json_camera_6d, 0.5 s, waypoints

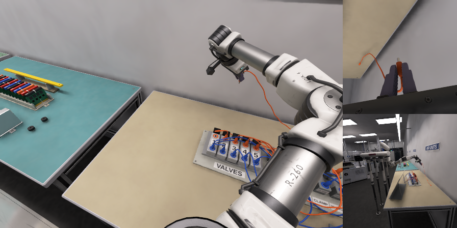R 295 -159 664, 59 39 70, -37 -64 67, 10. Base. Camera 592, 0 -73 -69
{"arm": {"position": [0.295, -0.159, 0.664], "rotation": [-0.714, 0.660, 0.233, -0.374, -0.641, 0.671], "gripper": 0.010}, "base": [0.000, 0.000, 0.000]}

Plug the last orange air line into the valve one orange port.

{"arm": {"position": [0.209, -0.054, 0.626], "rotation": [-0.713, 0.661, 0.233, -0.375, -0.640, 0.671], "gripper": 0.000}, "base": [0.000, 0.000, 0.000]}
